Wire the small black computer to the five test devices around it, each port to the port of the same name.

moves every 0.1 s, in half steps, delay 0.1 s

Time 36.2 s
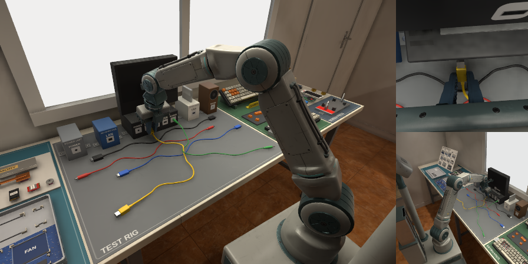C533 R459621427483596522578499562015e536534366

hold
R502500499499502498500
R507504490490502493500
R508510483481502487500
R506518489477502484500
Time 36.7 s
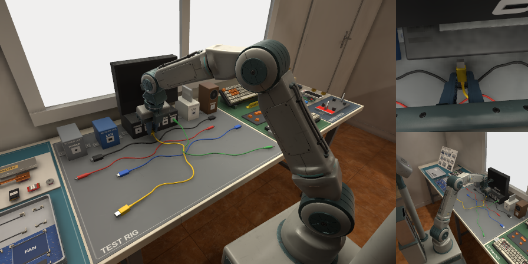C533 R460622425488598516579500561015e535536368

R502522495480502485500
R499522498483500488500
R500520500487500491500
R500512500490500493500
R500504500497500497500
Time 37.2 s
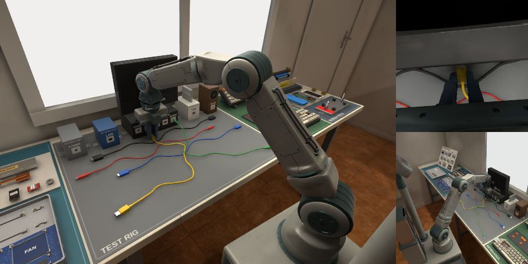C533 R460626424499600501579500561015e529543374

hold
hold
R500504500500500500512
hold
hold
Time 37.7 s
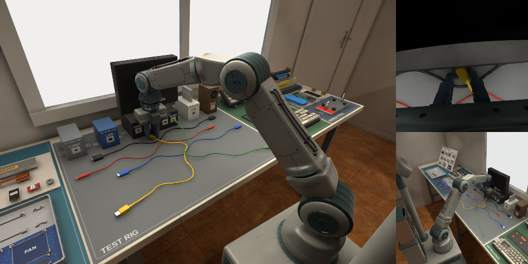C533 R460627424499600501580500561027e529544374

hold
R500500500509500505500
R499500503520500515500
R499498503530500524500
R500498504534500526500
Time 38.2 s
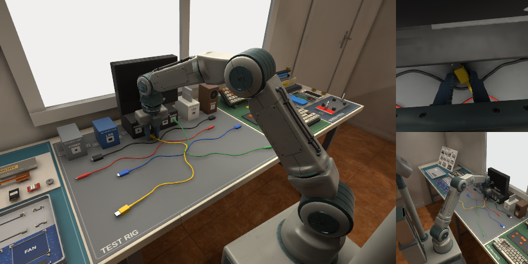C533 R460627425490599514579500561027e533538369

R499502503531500525500
R499506503526500519500
R500508500517500512500
R499504498507500506500
R500502500
